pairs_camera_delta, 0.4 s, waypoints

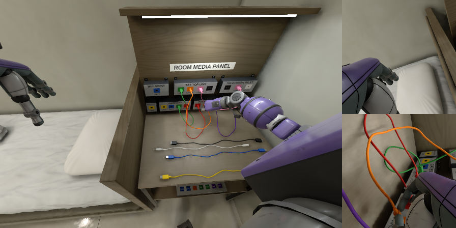R 237 -37 749, 2 2 100, -99 12 2, 1, tips 18 35 107, 20 56 108, 7 45 63, -10 43 55. L -321 -23 287, 0 70 72, 45 64 -62, 96, tips 15 12 123, 21 -106 124, 4 -106 125, -13 -107 122. Base. Head -27 46. Camera 1376, 0 -70 -72

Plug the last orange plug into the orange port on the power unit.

R: position x=-2 y=-10 z=+4 rotation rx=+0.0 ry=+0.1 rz=+0.2 grip=-1 thumb thumb_x=+1 thumb_y=+10 thumb_z=-6 index index_x=+1 index_y=-10 index_z=-6 middle middle_x=+0 middle_y=+0 middle_z=+0 ring ring_x=+0 ring_y=-1 ring_z=+1 | L: position x=-1 y=-1 z=+0 rotation rx=-0.1 ry=-0.1 rz=+0.0 | base forward=+0 left=+0 turn_left=+0.0
